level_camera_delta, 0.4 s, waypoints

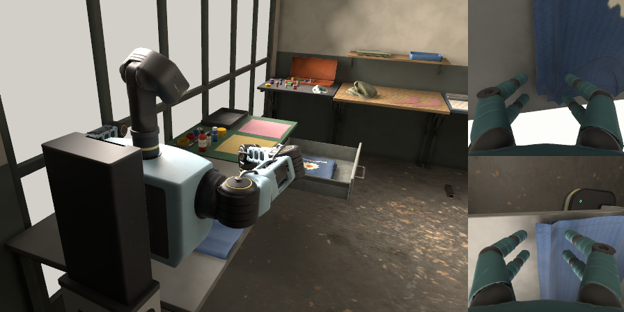R 56 736 1169, -7 98 -16, -37 -18 -91, 55, tips 18 -36 131, 19 36 131, -19 35 131, -19 -36 131. L -497 737 1395, -7 98 -16, -37 -18 -91, 55, tips 18 36 131, 19 -35 131, -19 -36 131, -19 35 131. Base. Camera 1512, 1 40 91, 100 -3 0

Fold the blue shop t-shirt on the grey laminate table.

R506465515519500492499t500500500i500501500m500500500r500500500 L506465515519500492501t500500500i500500500m500499500r500500500 B500500500
